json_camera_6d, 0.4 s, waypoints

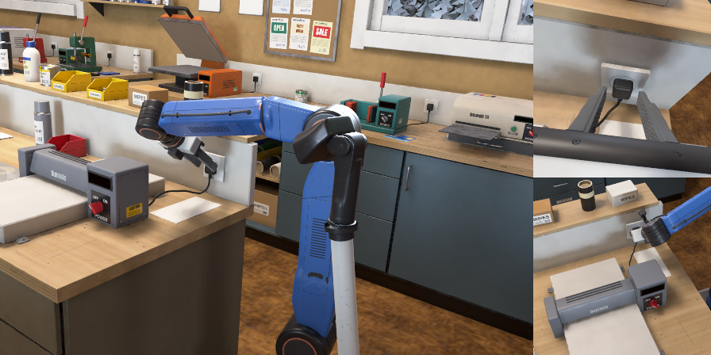R -190 -40 1619, 41 42 81, 82 22 -53, 54. Camera 585, 7 -95 -30
{"arm": {"position": [-0.190, -0.040, 1.619], "rotation": [0.398, -0.881, 0.255, 0.821, 0.218, -0.528], "gripper": 0.054}}

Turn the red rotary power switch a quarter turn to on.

{"arm": {"position": [-0.292, -0.079, 1.496], "rotation": [0.534, -0.695, 0.481, 0.815, 0.270, -0.513], "gripper": 0.054}}
